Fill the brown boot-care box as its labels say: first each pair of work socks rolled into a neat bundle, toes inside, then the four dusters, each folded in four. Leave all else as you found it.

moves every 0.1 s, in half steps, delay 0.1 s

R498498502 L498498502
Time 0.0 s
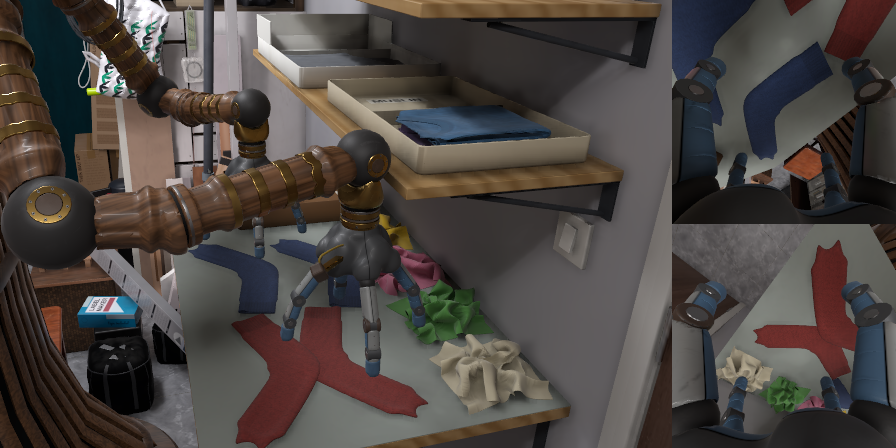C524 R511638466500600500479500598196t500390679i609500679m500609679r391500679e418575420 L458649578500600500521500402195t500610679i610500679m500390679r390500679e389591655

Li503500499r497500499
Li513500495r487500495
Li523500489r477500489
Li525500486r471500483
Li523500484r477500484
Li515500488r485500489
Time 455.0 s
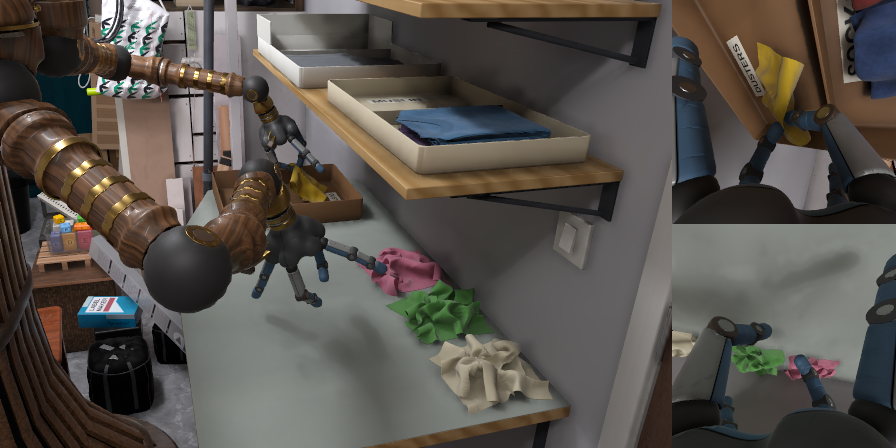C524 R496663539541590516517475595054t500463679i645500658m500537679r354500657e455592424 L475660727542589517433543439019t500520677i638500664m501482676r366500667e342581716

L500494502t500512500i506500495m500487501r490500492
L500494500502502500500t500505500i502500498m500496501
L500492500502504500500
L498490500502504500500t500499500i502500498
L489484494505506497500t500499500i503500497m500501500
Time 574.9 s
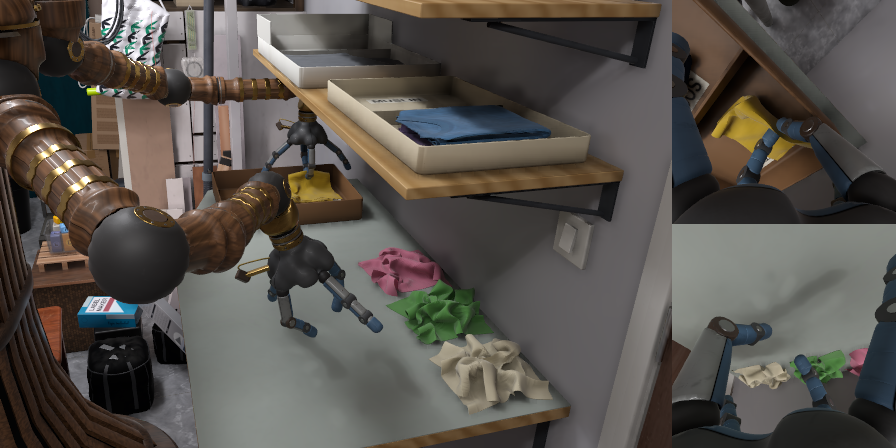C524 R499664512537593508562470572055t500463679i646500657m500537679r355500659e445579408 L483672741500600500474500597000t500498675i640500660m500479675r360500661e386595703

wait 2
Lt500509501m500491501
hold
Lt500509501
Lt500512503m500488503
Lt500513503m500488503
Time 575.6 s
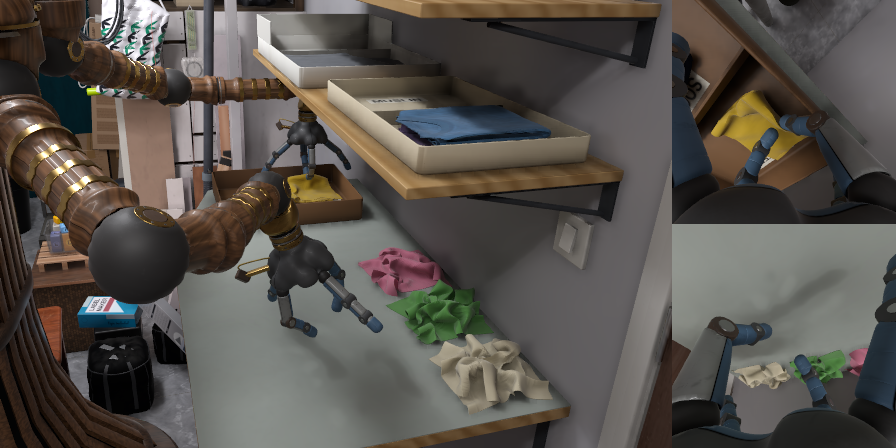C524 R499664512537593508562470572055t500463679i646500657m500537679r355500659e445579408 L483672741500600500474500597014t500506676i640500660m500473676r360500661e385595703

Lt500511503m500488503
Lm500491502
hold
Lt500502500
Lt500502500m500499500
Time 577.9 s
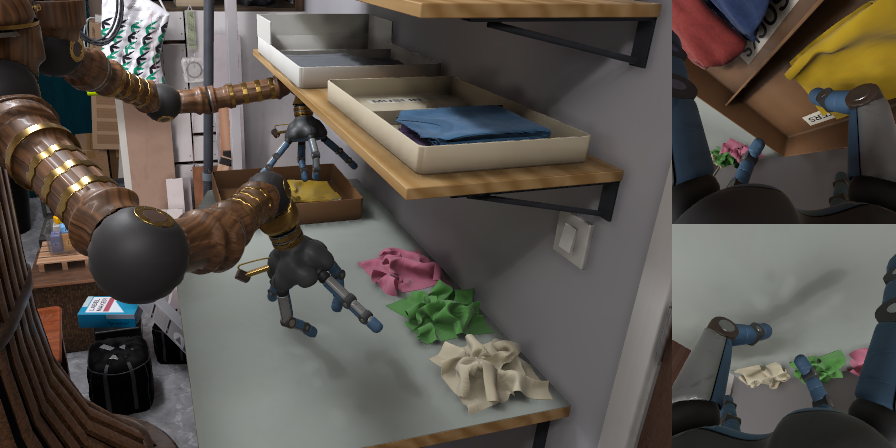C524 R499664512537593508562470572055t500463679i646500657m500537679r355500659e445579408 L487661704512592464471538588100t500560679i646500657m500440679r354500658e378607700

L521496404499482496500e493536481
L525496403501478494500e498538475
L529496401501474494500e504540470
L531496402499474496500e511536469
L535498402501474496500e517532468
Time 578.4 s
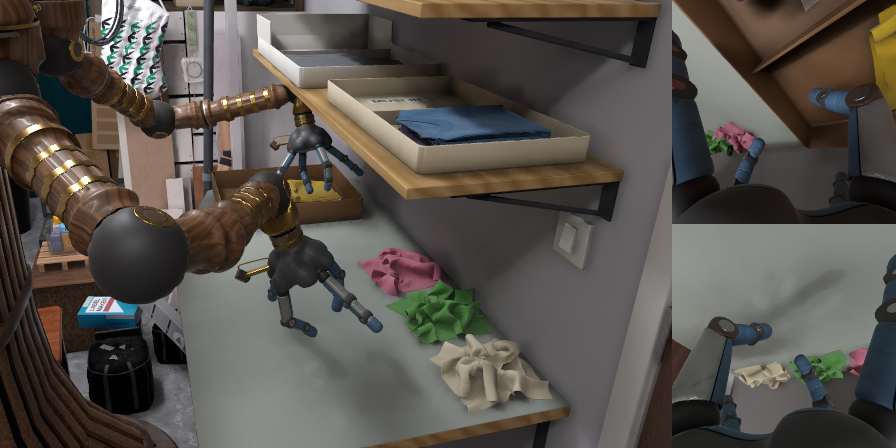C524 R499664512537593508562470572055t500463679i646500657m500537679r355500659e445579408 L494660677523592467455540580100t500560679i646500657m500440679r354500658e376618694

L537498404501474494500e523530467
L536498408501472496500e527528468
L536500410498470500500e536522465
L539502413496468501500e544518462
L543506417494466501500e548514461
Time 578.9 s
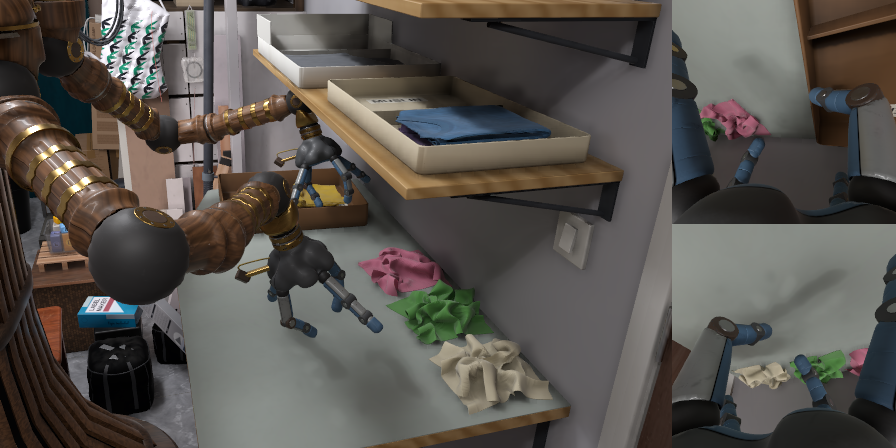C524 R499664512537593508562470572055t500463679i646500657m500537679r355500659e445579408 L504660654532591475438541567100t500561679i646500657m500440679r354500658e383626685

L544508424494466501500
L545508428494468501500t500499499
L543510430495468503500
L542510434495470503500
L542508438496472501500t500498500
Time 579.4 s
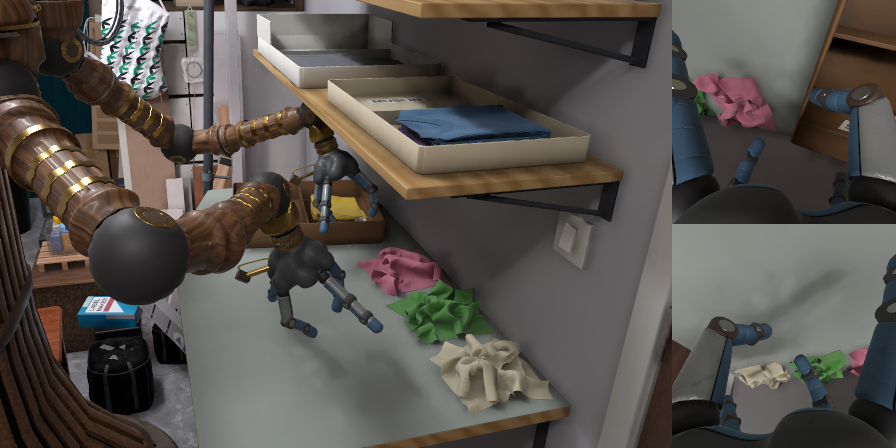C524 R499664512537593508562470572055t500463679i646500657m500537679r355500659e445579408 L518662631537591483417540539100t500561679i646500657m500440679r354500658e397628674

L539510441496474499500e546496462
L539510443494474499500e544496464
L538512447494476499500
L538514449494478499500
L538514449494478501500
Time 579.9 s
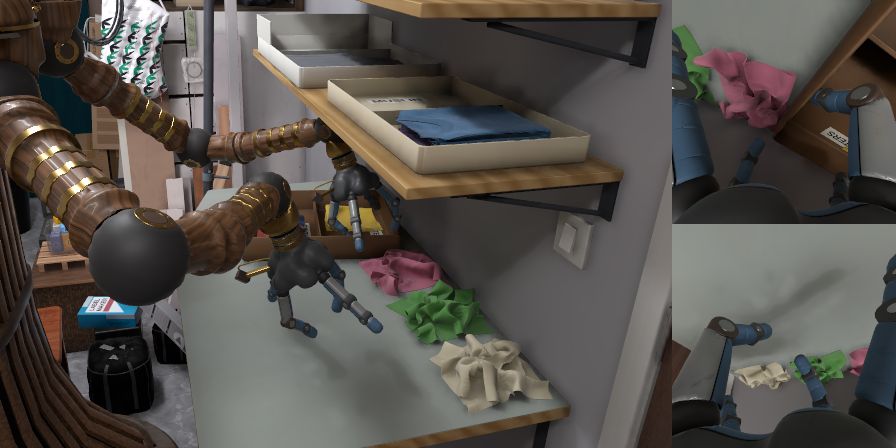C524 R499664512537593508562470572055t500463679i646500657m500537679r355500659e445579408 L529666614538592488409540515100t500560679i646500657m500440679r354500658e410628663

L528510462496484499500
L513504484498494498500
L500498500
hold
R498498502
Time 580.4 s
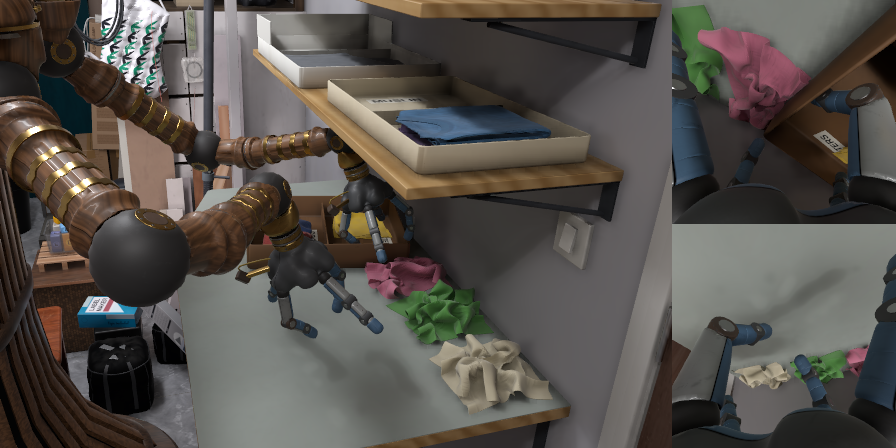C524 R499664512536593508562470572055t500463679i646500657m500537679r355500659e445579408 L536668606539592490408539503099t500559679i646500657m500440679r354500658e416627656

Lt500501500
hold
L497500504
L497500506
hold
hold
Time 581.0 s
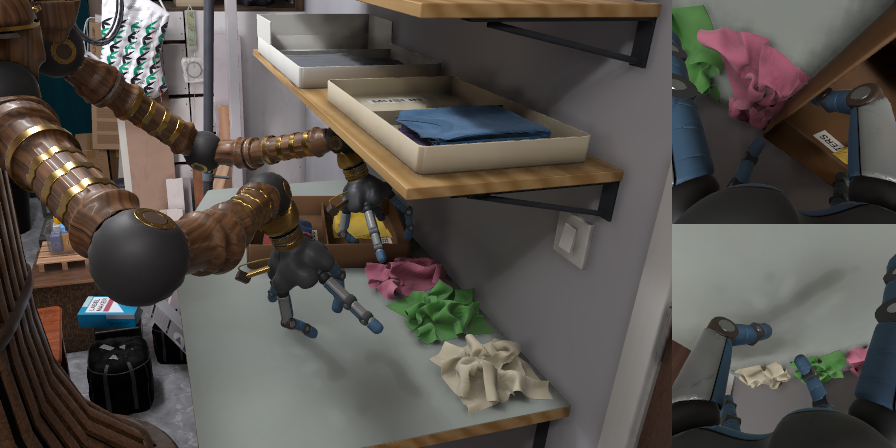C524 R499664512536593508562469572055t500463679i646500657m500537679r355500659e445579408 L536668607539591490408540503100t500560679i646500657m500440679r354500658e415627656

hold
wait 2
L493478509499498492500t500506500m500494500
L487460516498496484500t500510500m500490500e469514518
L483454516497496479500e463518519
L485452508497498477500
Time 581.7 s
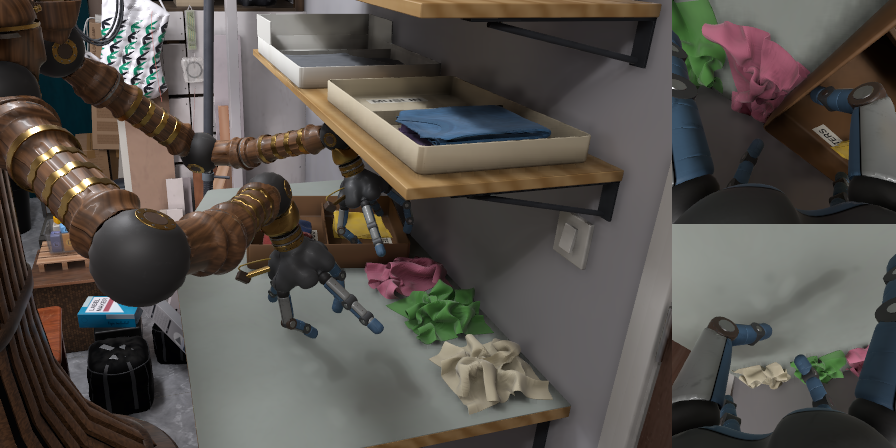C524 R499664512536593508562469572055t500463679i646500657m500537679r355500659e445579408 L535664608545589490411545502109t500565679i646500657m500436679r354500658e411629658

L482448501500496476500
L478444499502494474500
L475460488505494479500
L475480476506494485500
L475492452509492491500e501514478
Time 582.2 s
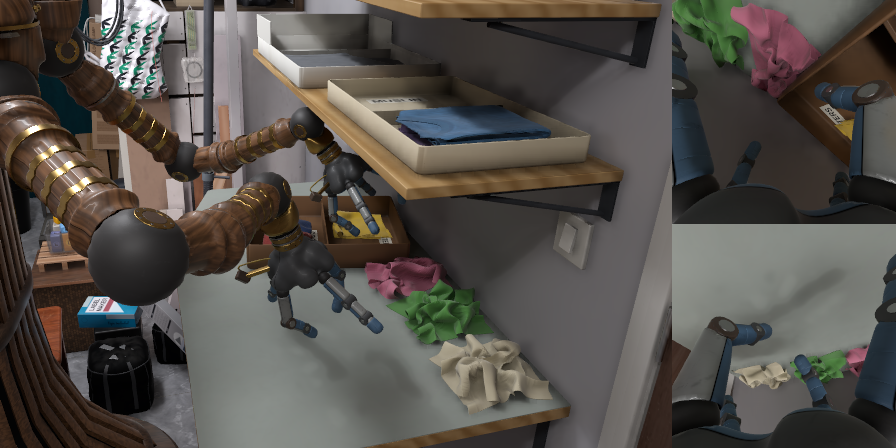C524 R499664512537593508562469572055t500463679i646500657m500537679r355500659e445579408 L530650608564577493423564499119t500569679i646500657m500431679r354500658e401637659

L471500435510490500500e520504473
L464512444511492510500
L457524463509492520500
L451538474508492526500
L452548481508492529500
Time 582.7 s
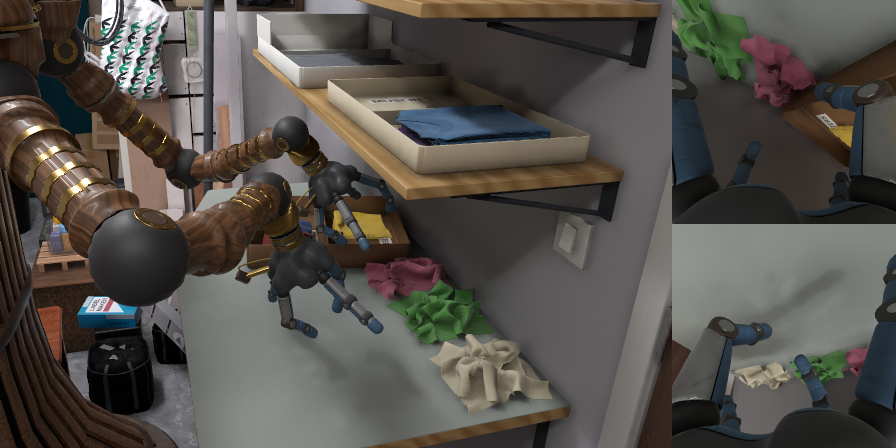C524 R499664512536593508562469572055t500463679i646500657m500537679r355500659e445579408 L521652595561579504421561498119t500569679i646500657m500431679r354500658e404639652

L455544489503494533500
L460534496501496535500e530484490
L467526501499496532500e531480493
L471520504499496532500
L479518505498498530500
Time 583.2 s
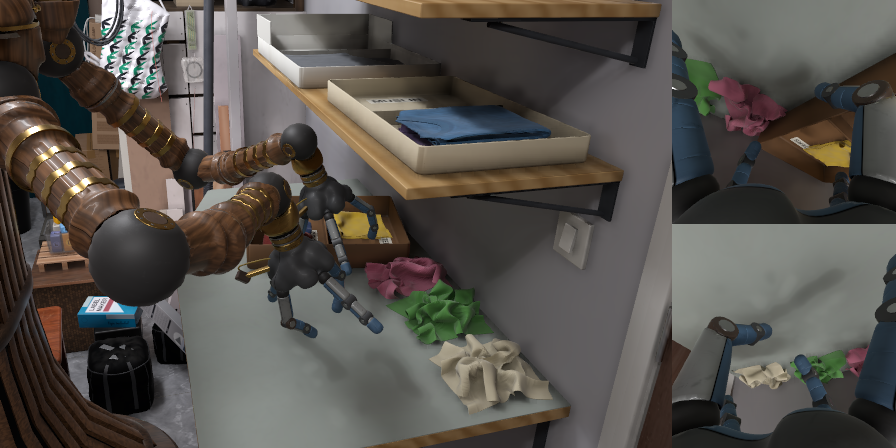C524 R499664512537593508562470572055t500463679i646500657m500537679r355500659e445579408 L509664593535593510407536495119t500570679i646500657m500431679r354500658e410637648

L489518506498498528500
L493516507498498528500
L495514507496498526500
L497514508496498524500e532470503
L497512508497498520500e532462513
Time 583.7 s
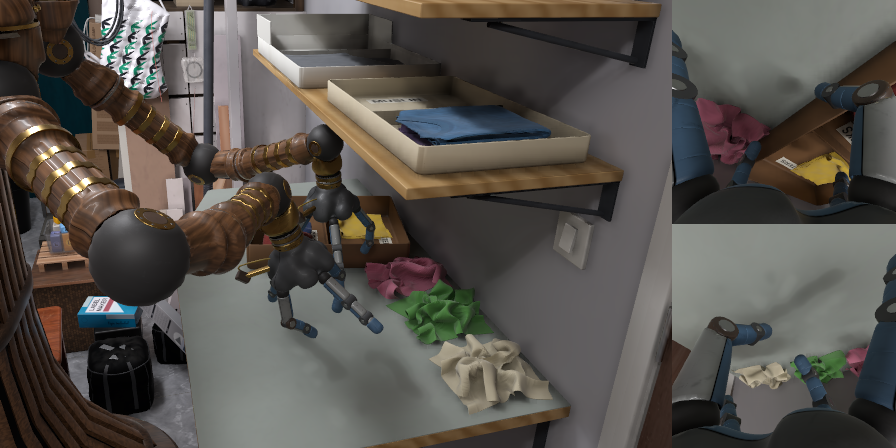C524 R499664512537593508562470572055t500463679i646500657m500537679r355500659e445579408 L505669594509599508401509493119t500570679i646500657m500431679r354500658e417632644

L497504508498500512500e521474507
L497500504497500504500e508490501
hold
hold
L494500513e502490516
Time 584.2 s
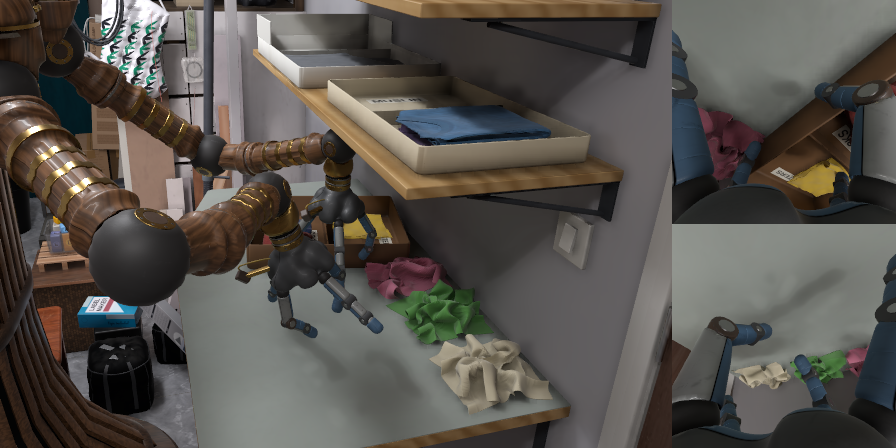C524 R499664512537593508562469572055t500463679i646500657m500537679r355500659e445579408 L505671595499600507400499492119t500570679i646500657m500431679r354500658e422627646

L490500527e499482534
L489500535500500500500e496478542
L488498537e496476542
L488498537500498500500e496474542
L488498539500496500500e495472544
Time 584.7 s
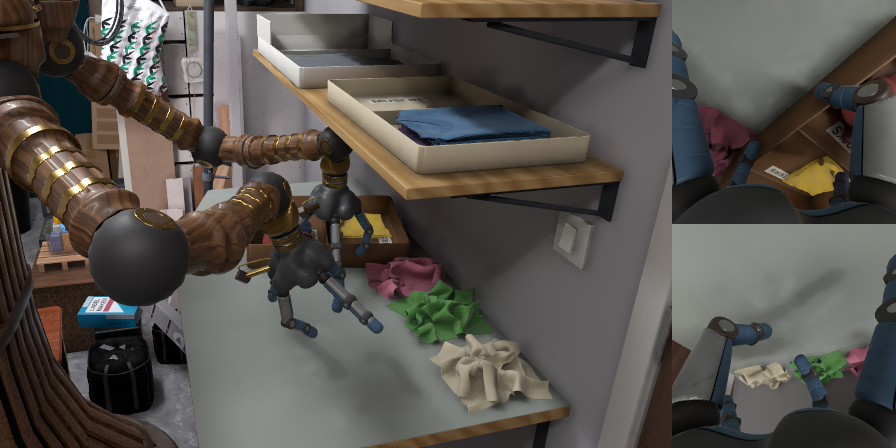C524 R499664512537593508562469572055t500463679i646500657m500537679r355500659e445579408 L503671601499600507400499492120t500570679i646500657m501430679r354500658e420623655

L488498543500496500500m498500500e493472544
L489498545500494500500e491470543
L489498547498494500500e491468543
L487498549498494502500e490470543
L487498549m497500500e485482534
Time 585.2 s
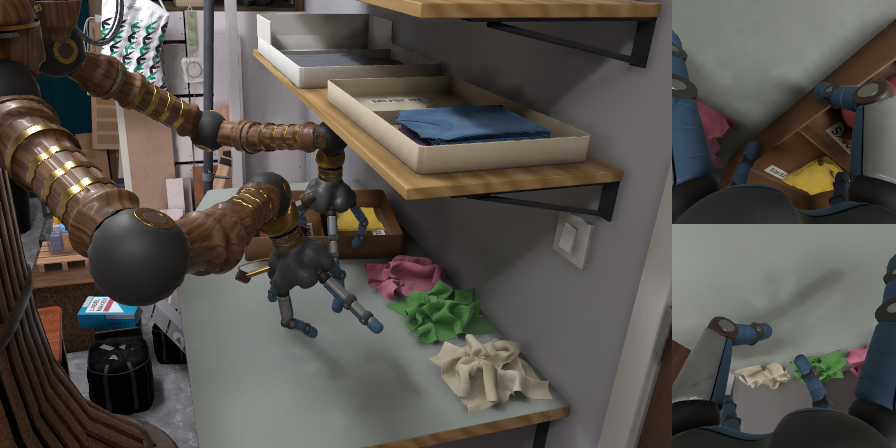C524 R499664512537593508562469572055t500463679i646500657m500537679r355500659e445579408 L500671613499600507401500488120t500570679i646500657m501430679r354500658e417615668

L487498549500496500500e480494525
L487500549500494500500m497501500e479500521
L489498549500494500500
L489498547500496500500
L487498545500496500500
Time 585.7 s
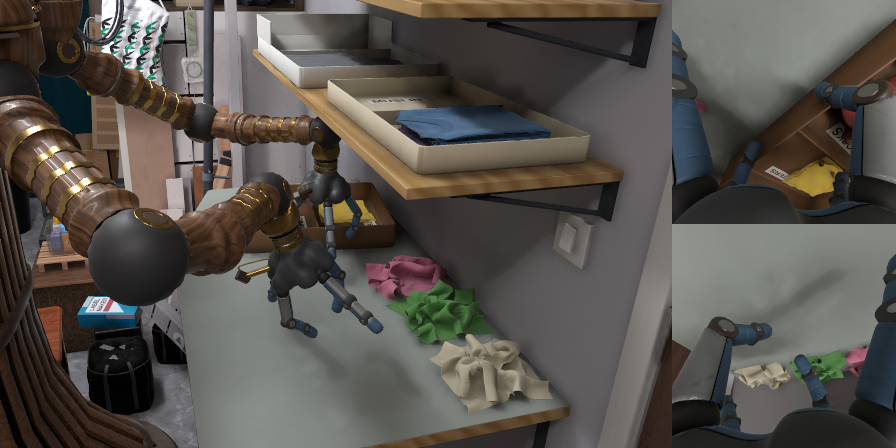C524 R499664512536593508562469572055t500463679i646500657m500537679r355500659e445579408 L497671626499600507401500484120t500570679i646500657m500430679r354500658e410613677

L488500541500494500500
L490498539
L490498537502496500500
L491498535502496500500e488492514
L491500533500496500500m499501500e488492514
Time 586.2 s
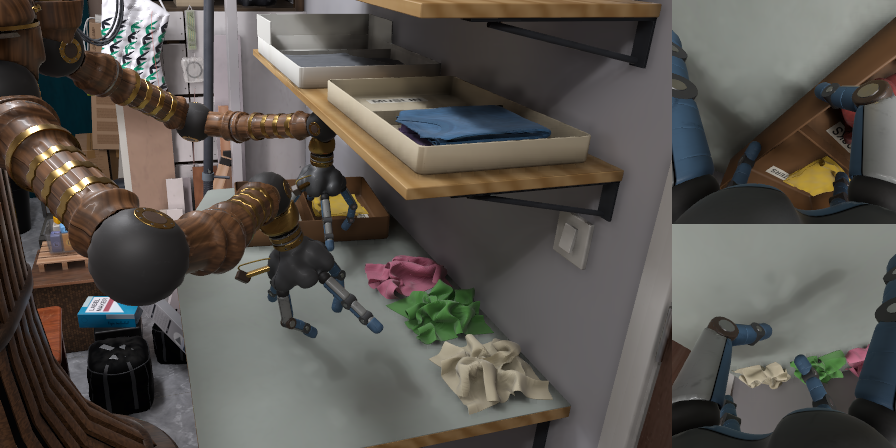C524 R499664512537593508562469572055t500463679i646500657m500537679r355500659e445579408 L495671637498600507402500480120t500570679i646500657m499430679r354500658e404614681

L491498531
L493498517
hold
hold
hold
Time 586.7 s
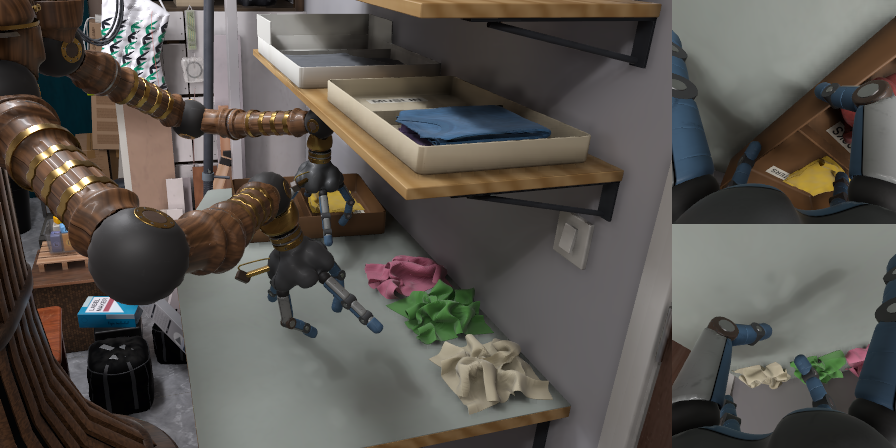C524 R499664512537593508562470572055t500463679i646500657m500537679r355500659e445579408 L494671643498600506402500479120t500570679i646500657m500430679r354500658e401613684

hold
hold
Lm501500500
hold
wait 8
L496498512500498498500
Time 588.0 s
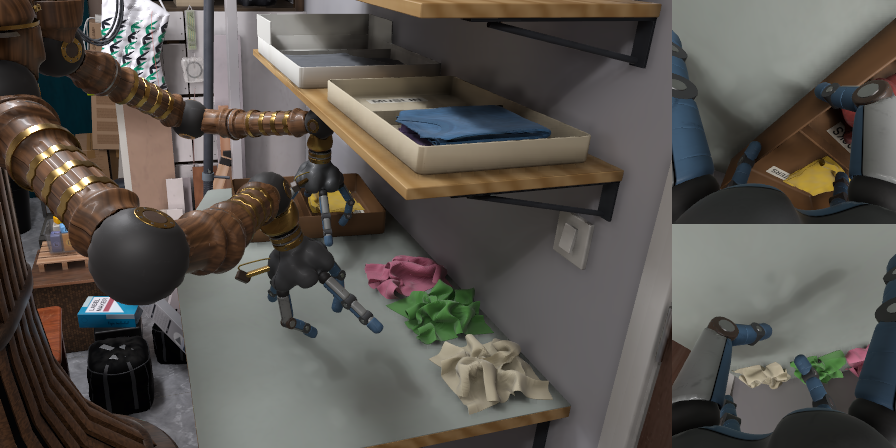C524 R499664512537593508562470572055t500463679i646500657m500537679r355500659e445579408 L494671643498600507402500479119t500570679i646500657m500431679r354500658e401613684

L492498525
L489500533500496500500
L488500537
L488498541500496500500m498500500
L488498543500496500500
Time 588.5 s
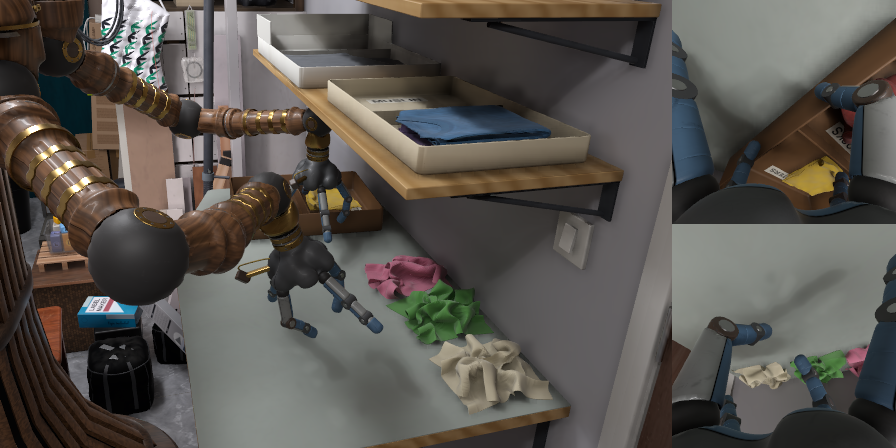C524 R499664512537593508562469572055t500463679i646500657m500537679r355500659e445579408 L492672649499600507403500477120t500570679i646500657m501430679r354500658e398614686

L488498543500496500500e485492516
L490498543500496500500m498500500
L490498541502496500500m497500500
L488500537
L489500533500498500500
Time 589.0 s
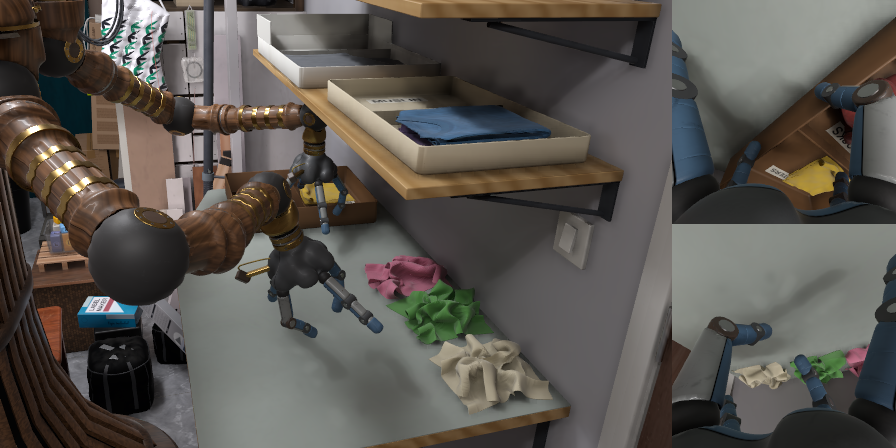C524 R499664512537593508562470572055t500463679i646500657m500537679r355500659e445579408 L490671660498600506404500474120t500570679i646500657m501430679r354500658e392613690

L492498529500496498500
L494498515
hold
L498498500
hold
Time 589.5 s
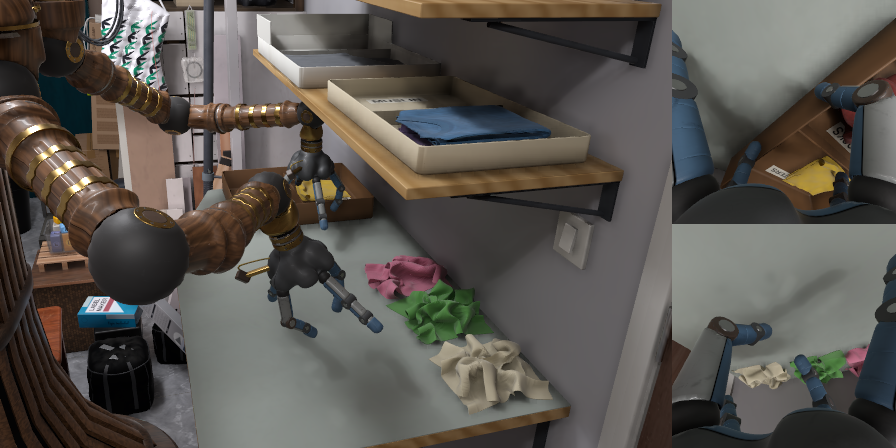C524 R499664512537593508562470572055t500463679i646500657m500537679r355500659e445579408 L488672667499600507404501472120t500570679i646500657m499430679r354500658e389613692

Lm500499500
hold
hold
Lm501500500
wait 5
L500486490510502503500e522482499
L503476480518502505500e540458506
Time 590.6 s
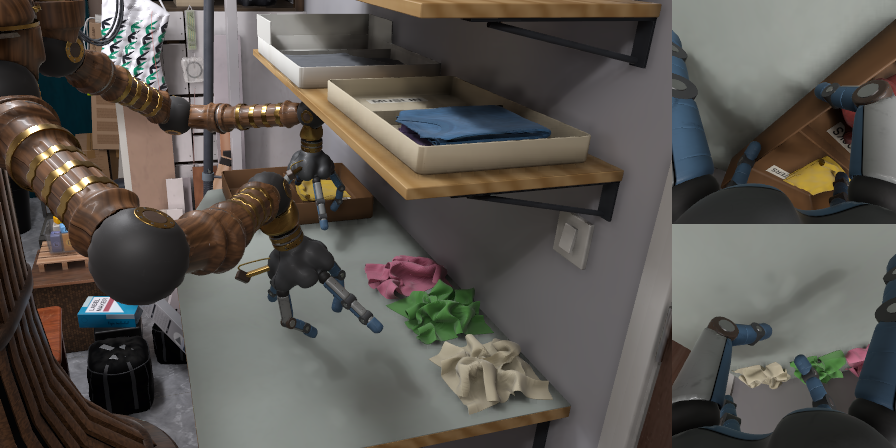C524 R499664512537593508562470572055t500463679i646500657m500537679r355500659e445579408 L488671667499600507404501472120t500570679i646500657m500430679r354500658e389613692

L506476471516502502500e541452508
L508482463510504500500e535468499
L516486450505506495500e532490487
L522490437499508492500e531502480
L529492428495510491500e534506475
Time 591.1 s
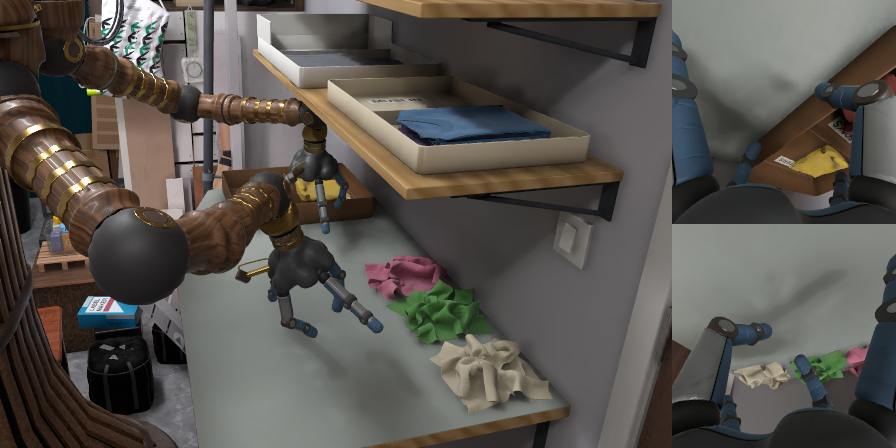C524 R499664512537593508562470572055t500463679i646500657m500537679r355500659e445579408 L491666658499598519403504475120t500570679i646500657m500430679r354500658e398604692

L534494424496510489500e534506473
L537496427492512487500e528510474
L543498430488514484500e522512475
L550498435487514482500e522512475
L554498435487514482500e522512475
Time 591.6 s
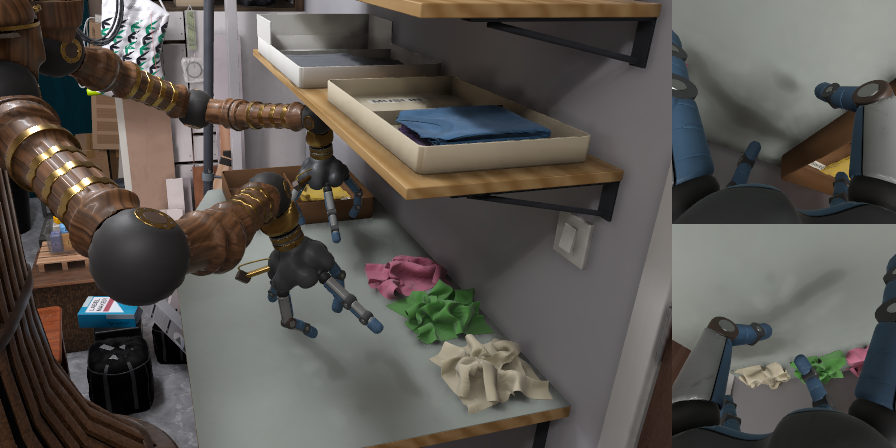C524 R499664512536593508562470572055t500463679i646500657m500537679r355500659e445579408 L502665637512599512402513485120t500570679i646500657m500430679r354500658e406606686

L554498437488514484500e523518469
L556498440488514484500e524524463
L557500444490512486500
L554500448494510487500
L552500451496508489500
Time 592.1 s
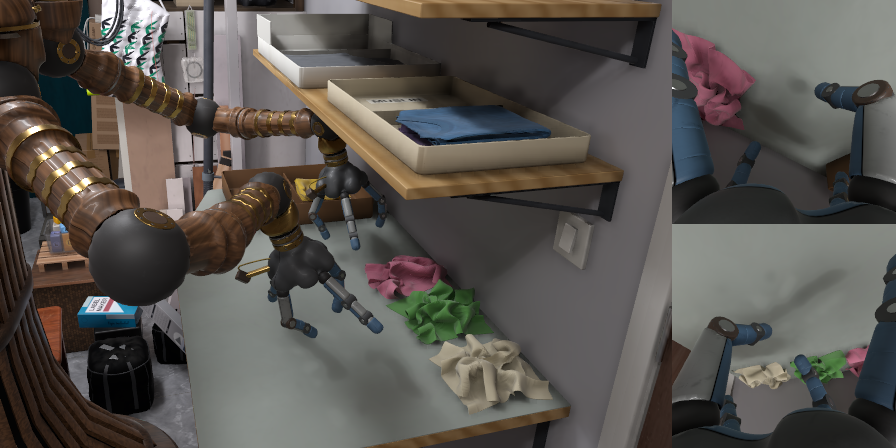C524 R499664512537593508562470572055t500463679i646500657m500537679r355500659e445579408 L518665619525597499403525495120t500570679i646500657m500430679r354500658e413610677

L549502455496508489500
L549502459496508489500
L548504463495506491500e529492470
L546502466495506491500e528490472
L541502472497506491500
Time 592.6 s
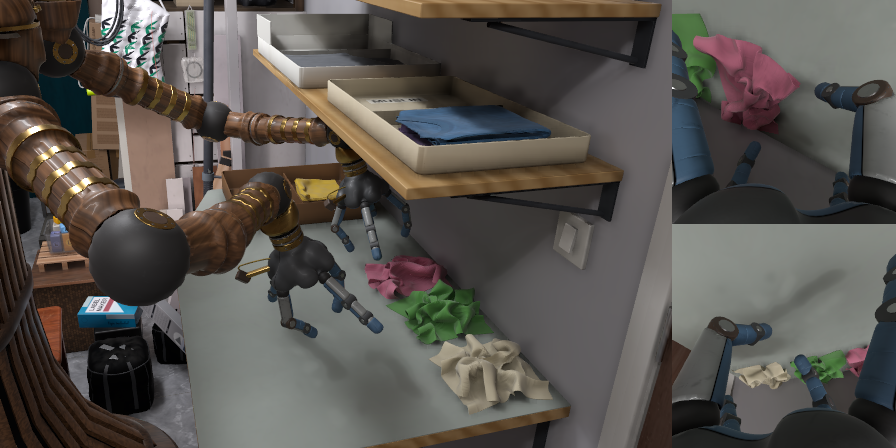C524 R499664512537593508562470572055t500463679i646500657m500537679r355500659e445579408 L533667606533594493406533501120t500570679i646500657m500430679r354500658e422609668

L524502485497504493500
hold
hold
hold
hold
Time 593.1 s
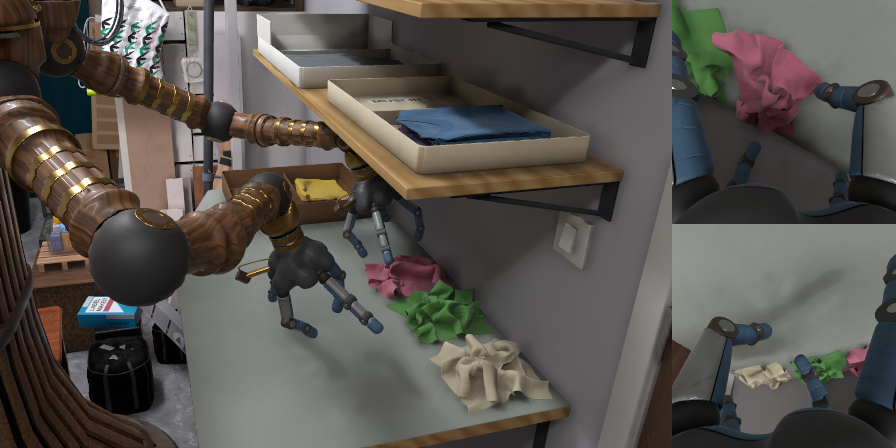C524 R499664512537593508562469572055t500463679i646500657m500537679r355500659e445579408 L539667602536593490407537503120t500570679i646500657m500430679r354500658e425609664

hold
L504498488
L508498475
L511500469
L511500469
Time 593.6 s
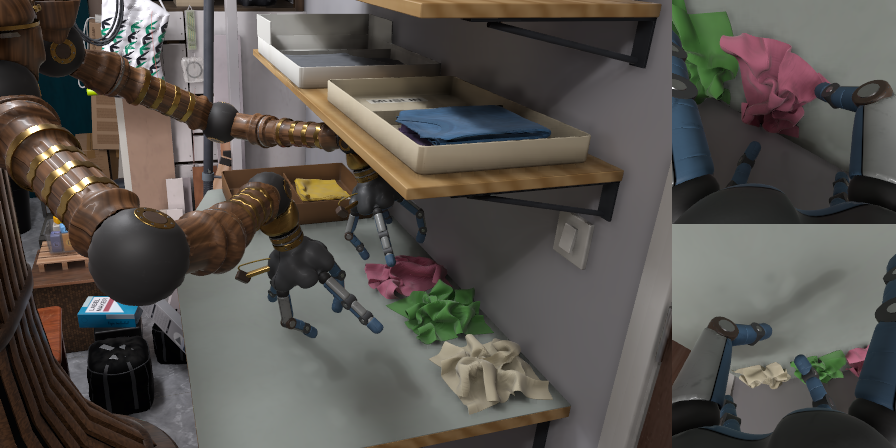C524 R499664512537593508562470572055t500463679i646500657m500537679r355500659e445579408 L541667598536593490407537503120t500570679i646500657m500430679r354500658e426609662

L508500471
L508502473
L508508475e517492478
L506512477
L502520484
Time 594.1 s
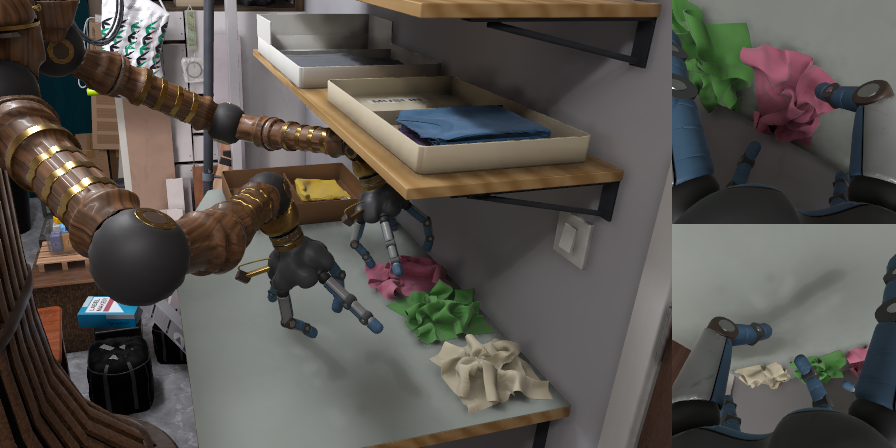C524 R499664512537593508562470572055t500463679i646500657m500537679r355500659e445579408 L544669590536593490407536503120t500570679i646500657m500430679r354500658e431608656

L500528488
L499528496
L498522500
L498512500
L494502499
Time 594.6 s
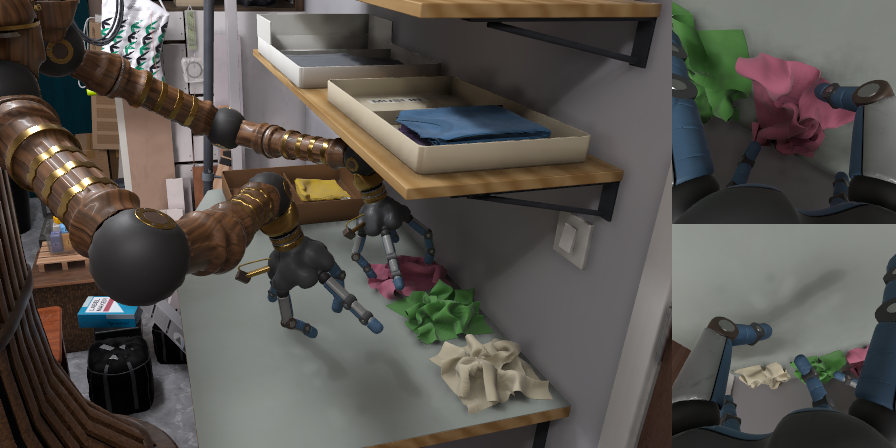C524 R499664512537593508562469572055t500463679i646500657m500537679r355500659e445579408 L544675588536593490407536503119t500569678i646500657m500430679r354500658e431610653

L480502499
L464502499t500502501
L452500497t500504501
L448500496t500505501e477516521
L446500498t500506501e476514523
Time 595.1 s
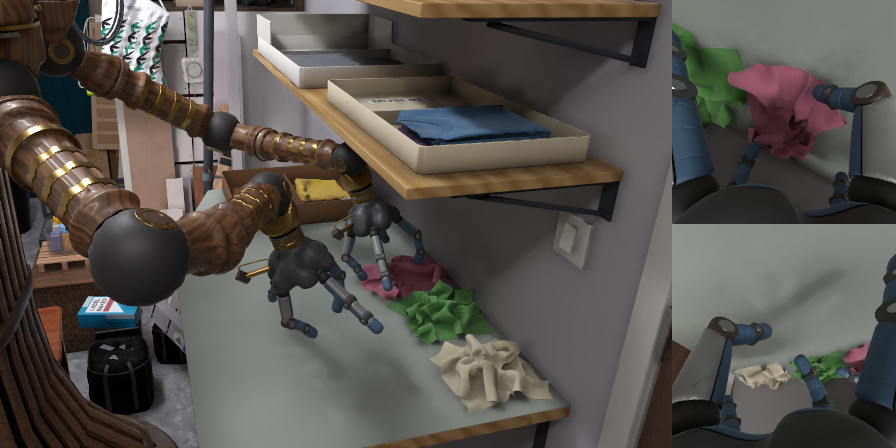C524 R499664512536593508562469572055t500463679i646500657m500537679r355500659e445579408 L536676587536593490407537503117t500566679i646500657m500430679r354500658e428613656

L442502495t500506501
L438502497t500507501
L434502496
L432502498t500508500e467522519
L430504498e467520519
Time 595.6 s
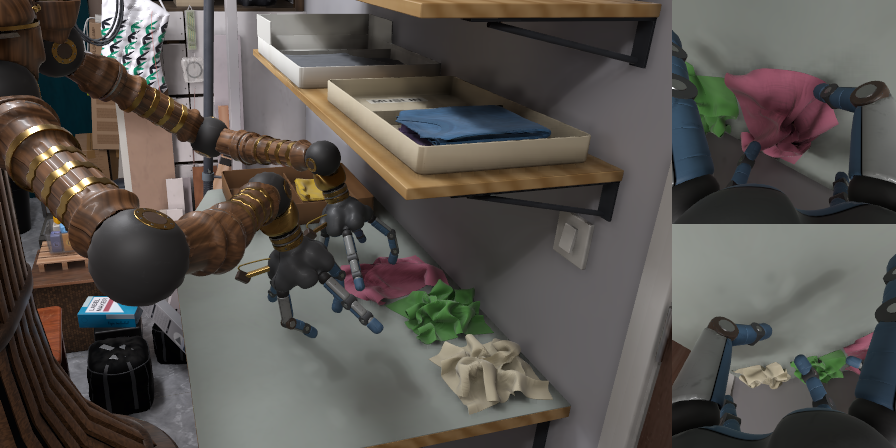C524 R499664512537593508562469572055t500463679i646500657m500537679r355500659e445579408 L521675586536593490407537503118t500568679i646500657m500430679r354500658e419619662

L432504498t500508500e465522517
L432504496e463522515
L436502498
L439502499t500508501
L443504500
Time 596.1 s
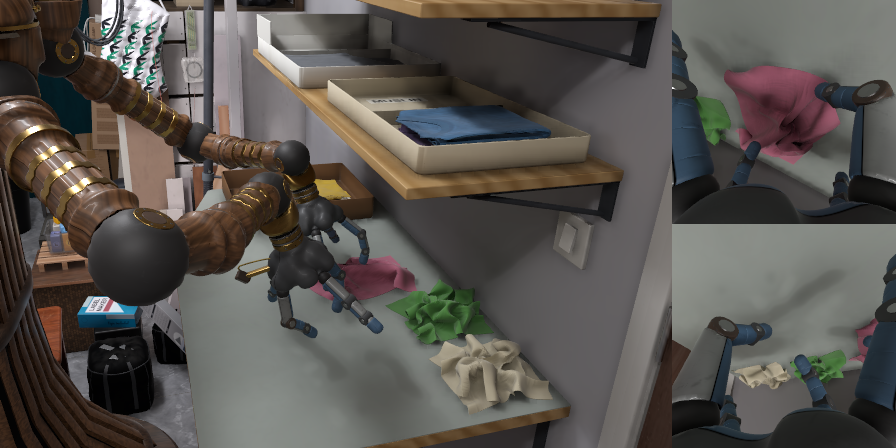C524 R499664512537593508562469572055t500463679i646500657m500537679r355500659e445579408 L503675585536593490407537503120t500570679i646500657m500430679r354500658e408625668

L445504500
L449504500e474510510
L455504501
L472504500
L488504500
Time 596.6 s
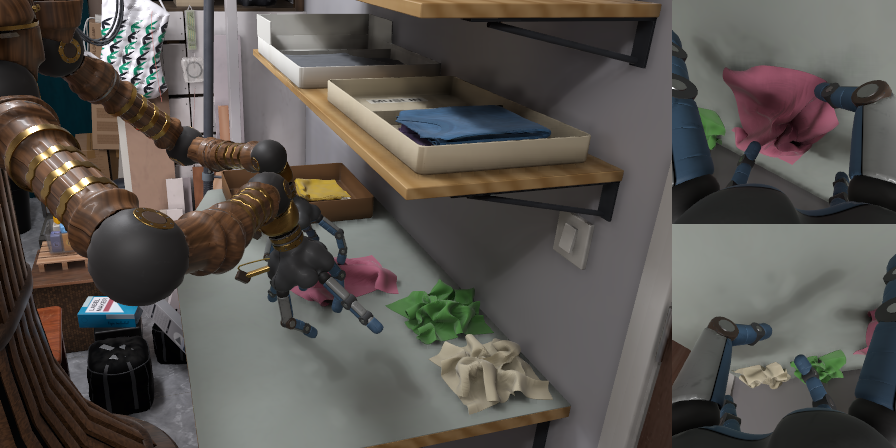C524 R499664512537593508562469572055t500463679i646500657m500537679r355500659e445579408 L492675585536593490407537503120t500569679i646500657m500430679r354500658e400629671

hold
Lt500508500
Rt500497500m500503500 L494500501
Rt500491500m500509500 L491480503
Rt500486500m500514500 L493462509
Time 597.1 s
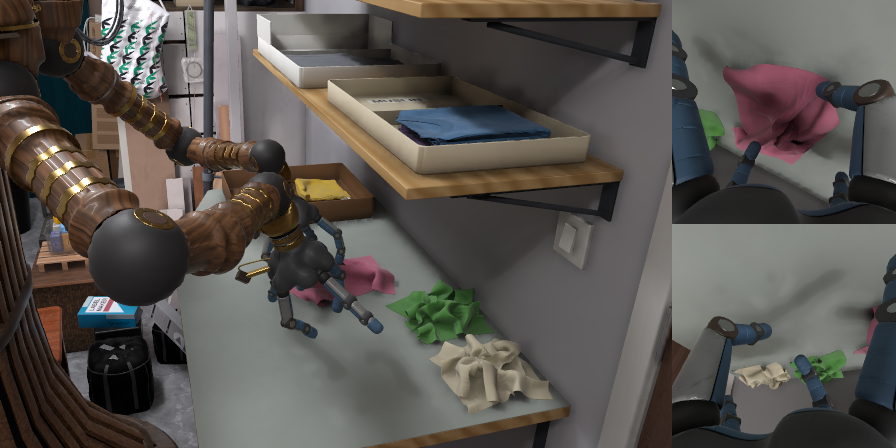C524 R499664512536593508562470572057t500462679i646500657m500538679r355500659e445579408 L490675585536593490407536503124t500574679i646500657m500430679r354500658e400629671

Rt500483500m500517500 L493456521t500498500
Rt500482500m500519500 L495462534t500494500
Rt500482500m500519500 L496468554t500494500e485478534
R499498504500502500500t500486500m500515500 L495474574t500496500e471476544
R502498510504508501500t500492500 L494482580t500498500
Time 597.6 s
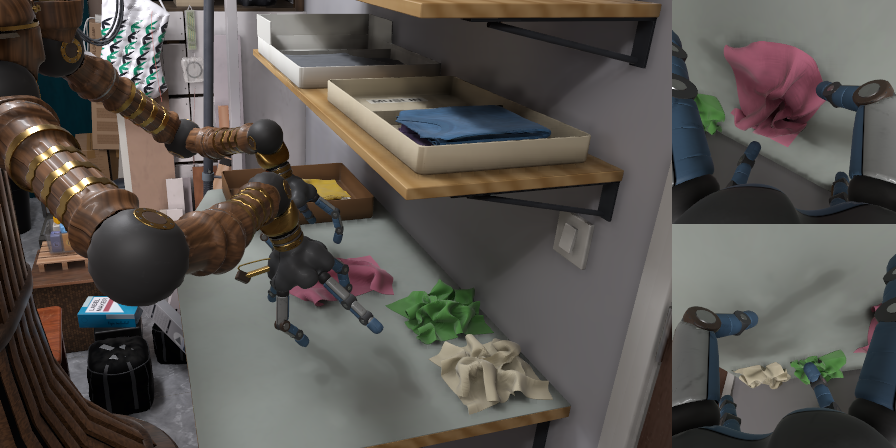C524 R499664512537593508563469572108t500435679i646500657m500563679r355500659e445579408 L489665595536593490407537503122t500571679i646500657m500430679r354500658e398625677

R505498521506514501500 L494490578
R506496525508518501500 L495496572
R508496527510522501500 L494500564
R509498532510522501500 L496504556e470490524
R511498536510524501500 L497504548
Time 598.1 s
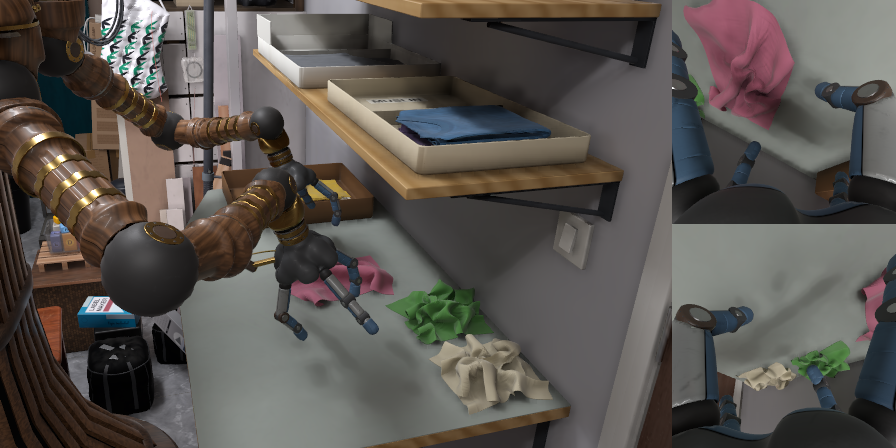C524 R501664518536593509574466558119t500430679i646500657m500569679r355500659e447585412 L488663615536593490407537504121t500570679i646500657m500430679r354500658e386623686

R512498542512526502500 L496502530
R511500546512526504500e522532542 L497500510
R515498551512526502500e525530546
R514498555512526502500e525534552
R514500557512526502500e522536554
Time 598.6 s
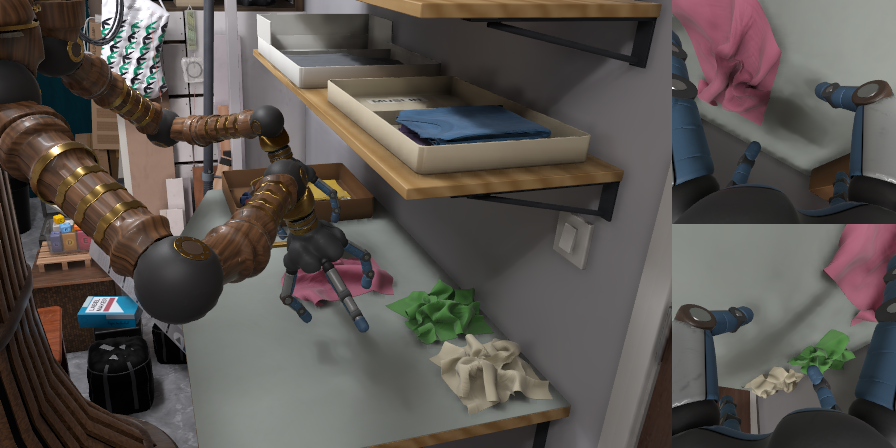C524 R505664531536593510587463534119t500430679i646500657m500569679r355500659e452594422 L488664620536593490407537503121t500570679i646500657m500430679r354500658e381621689

R513500559512526502500e520536556
R513500559512526502500e520532556
R512500554512524502500e518528553
R510504554510520501500e515526551
R508508552510518501500e513526550
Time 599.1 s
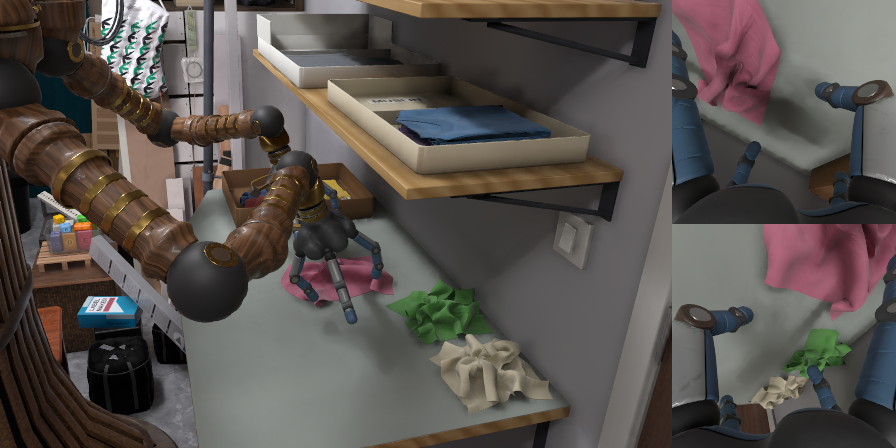C524 R510664547535593511593464507119t500430679i646500657m500569679r355500659e458603437 L488664620536593490407537503121t500570679i646500657m500430679r354500658e382621689

R509510548508518501500e511524548
R506512543508516501500e509522546
R502506527
R499502508502502498500
hold
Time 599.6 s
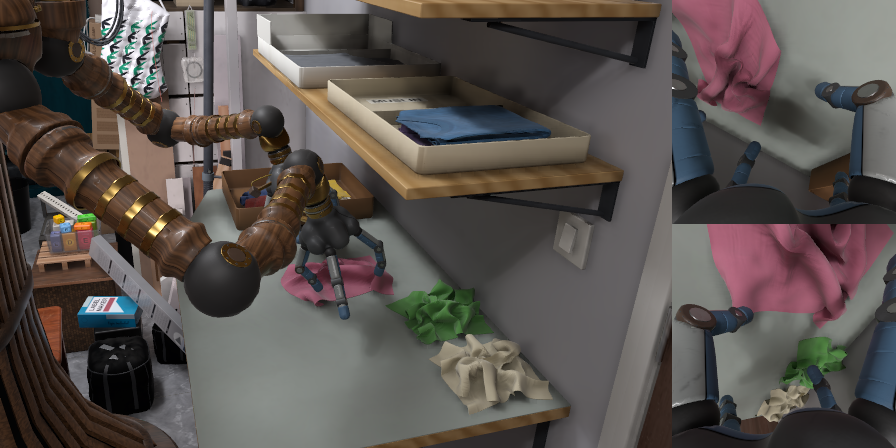C524 R512667558535593512594466493119t500430679i646500657m500569679r355500659e461609449 L488664620536593490407537503121t500570679i646500657m500430679r354500658e382621689

hold
hold
hold
R499498494502504500500 L514500490
R498498488504510503500 L527500480
R498500486506514503500 L532502474
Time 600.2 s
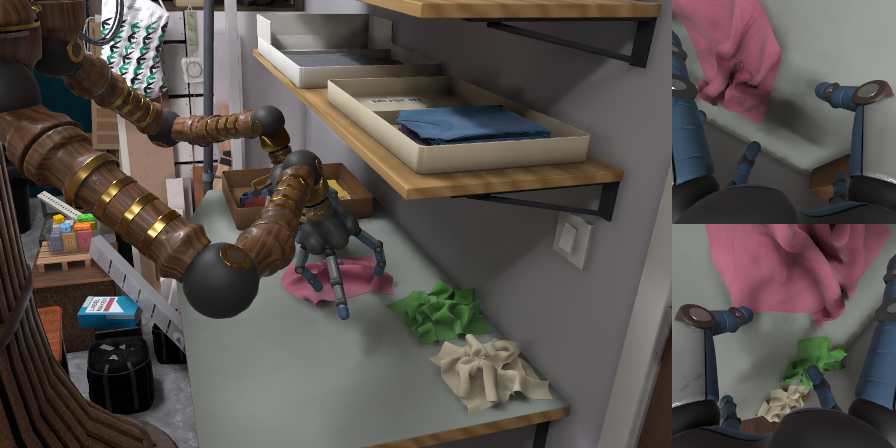C524 R512667558536593512593465491119t500430679i646500657m500569679r355500659e460609448 L489664619536593490407537503121t500570679i646500657m500430679r354500658e383621689

R498502488506516501500 L534504475
R500504490506516501500 L534508473
R499508494504512501500 L535510471
R501516496502508500500 L537512469e544494476
R503524496 L535516469e542494476
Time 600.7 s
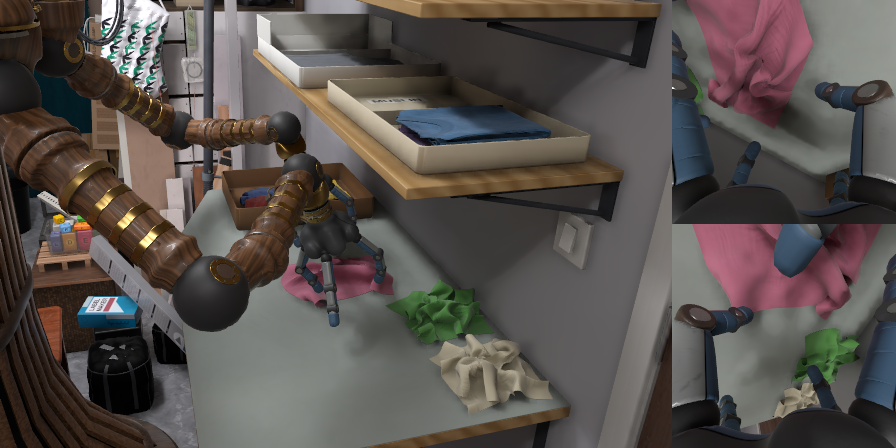C524 R512668555536593512592468477119t500430679i646500657m500569679r355500659e457614447 L499666612536593490407536503121t500570679i646500657m500430679r354500658e394621683

R500526498 L528522472
R498524500 L521526479
R498520500e498504502 L512530488
R498516500 L505528493
R498508500 L498518498
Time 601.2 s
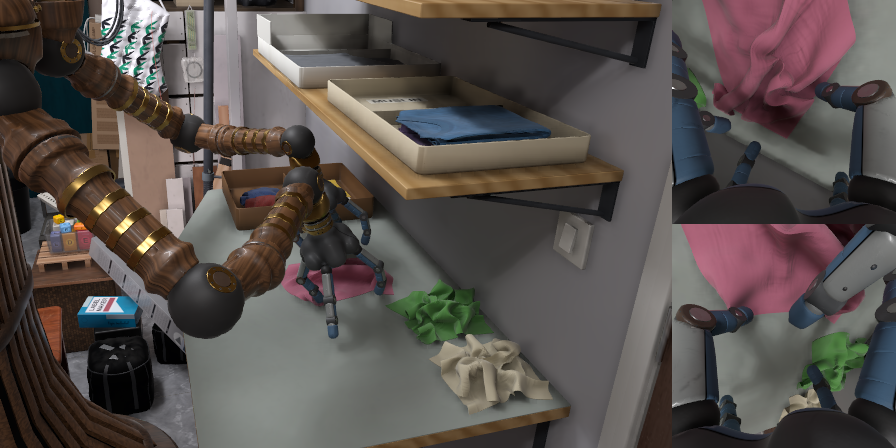C524 R512676555535593512592468475119t500430679i646500657m500569679r355500659e455617448 L507673605536593490407536503121t500570679i646500657m500430679r354500658e401622677

R498504498
R497504493 L497500504
R496504489 L497500508
R492502485t500497501 L494500511t500502500
R491502482 L492500513
